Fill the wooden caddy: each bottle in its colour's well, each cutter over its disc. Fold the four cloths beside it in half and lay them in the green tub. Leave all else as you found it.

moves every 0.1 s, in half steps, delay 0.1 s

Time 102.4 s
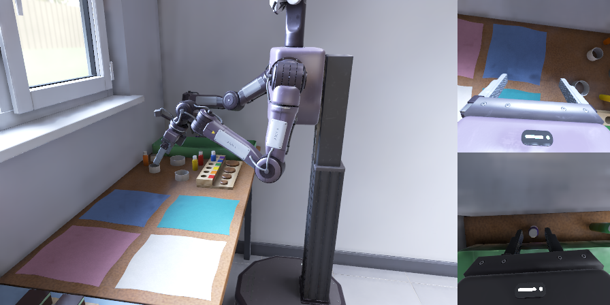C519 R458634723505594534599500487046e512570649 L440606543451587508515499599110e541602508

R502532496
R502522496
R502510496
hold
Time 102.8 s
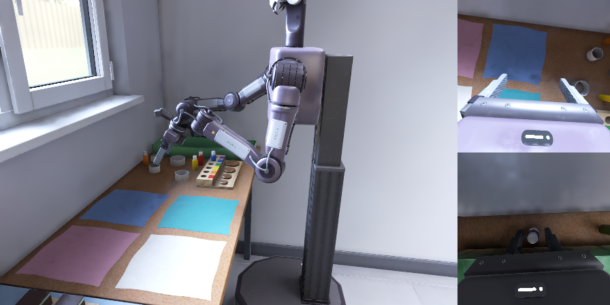C519 R458641724505594534599500487046e513571649 L440606543451587508515499599110e541602508

hold
hold
R502496498500500500497
hold
hold
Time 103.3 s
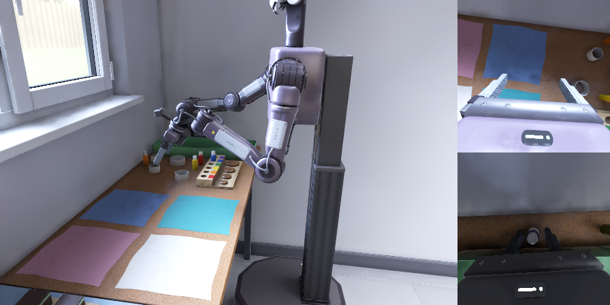C519 R458642724505594534599500487046e513571649 L440606543451587508515499599110e541602508

R504498496500500500497
R504498496500500500497
hold
R502496498500500502497
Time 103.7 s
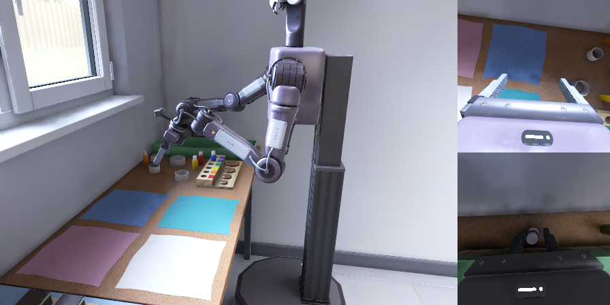C519 R458642724505594534599500487040e513571649 L440606543451587508515499599110e541602508

hold
R502496496500500500497
hold
R502496498500500500497
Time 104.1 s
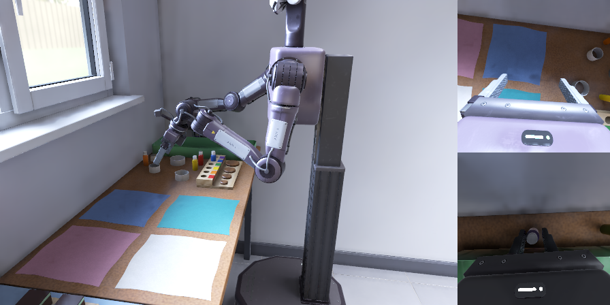C519 R458642724504594534599500487034e513571649 L440606543451587508515499599110e541602508

hold
R502498496500500500497
R502498496
R502496498502500500497
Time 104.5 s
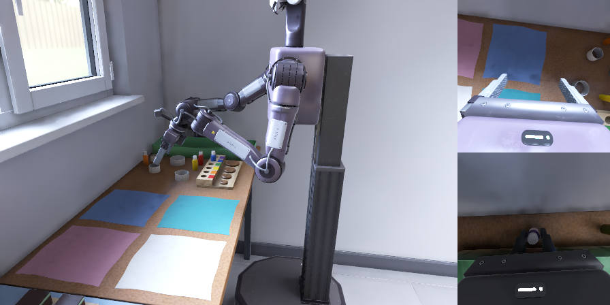C519 R458642724504594533599500487028e513571649 L440606543451587508515499599110e541602508

hold
R504498496500500500497
hold
R502496496500500500497
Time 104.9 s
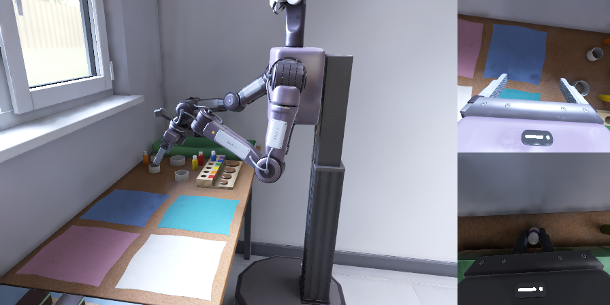C519 R458642724504594534599500487025e513571649 L440606543451587508515499599110e541602508

R502496498500500500497
R502496498500500500497
hold
hold
R502496498500500500497e506504503
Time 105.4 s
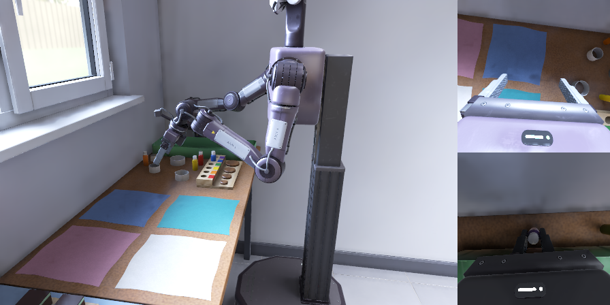C519 R458642724505594534599500487025e513570649 L440606543451587508515499599110e541602508

Re517516506
Re525524509
Re529524511
Re531524512
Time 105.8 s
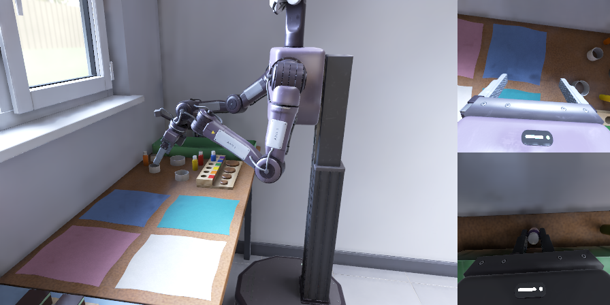C519 R458642724505594534599500487025e517574651 L440606543451587508515499599110e541602508

Re531520514
Re531518514
Re531516514
Re528514515
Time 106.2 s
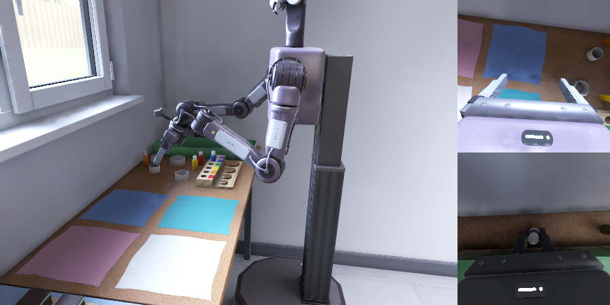C519 R458642724505594534599499487025e524580654 L440606543451587508515499599110e541602508

Re527510513
Re522506515
R502490496e521504513
R502468496e517502512
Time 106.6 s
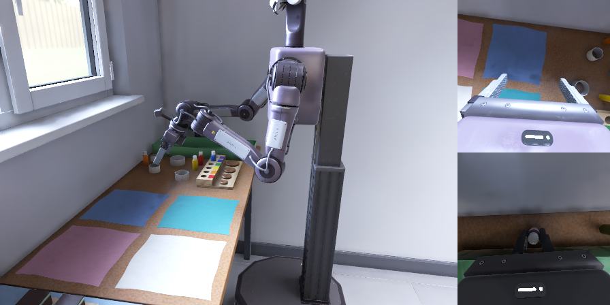C519 R458642724505594534599499487025e531583657 L440606543451587508515499599110e541602508

R500444496
R502422496
R501418490500496502500
R501438474500488500500
